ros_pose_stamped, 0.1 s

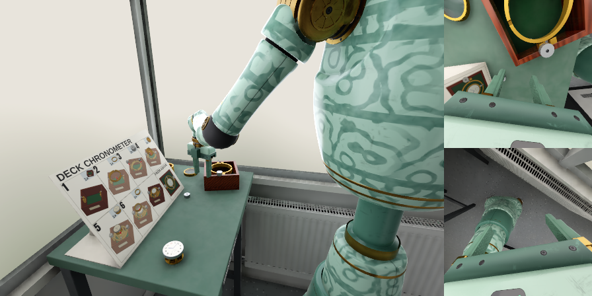R 263 -171 159, 1 0 -100, 28 -96 0, 110. L 415 417 100, -1 0 -100, -73 -69 1, 52. Base. Camera -397 492 517, 92 -18 -36, -20 -98 -2
right_pose: {position: {x: 0.2629, y: -0.1707, z: 0.1593}, orientation: {x: 0.990, y: 0.142, z: 0.003, w: 0.000}}
right_gripper: {position: 0.1100}
left_pose: {position: {x: 0.4153, y: 0.4167, z: 0.0997}, orientation: {x: 0.918, y: -0.396, z: -0.007, w: 0.003}}
left_gripper: {position: 0.0518}
base: {forward: 0.0000, left: 0.0000, turn_left: 0.000}

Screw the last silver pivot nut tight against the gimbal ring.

right_pose: {position: {x: 0.2628, y: -0.1708, z: 0.1594}, orientation: {x: 0.990, y: 0.142, z: 0.003, w: 0.000}}
left_pose: {position: {x: 0.4096, y: 0.4406, z: 0.0923}, orientation: {x: 0.987, y: -0.162, z: -0.008, w: 0.000}}
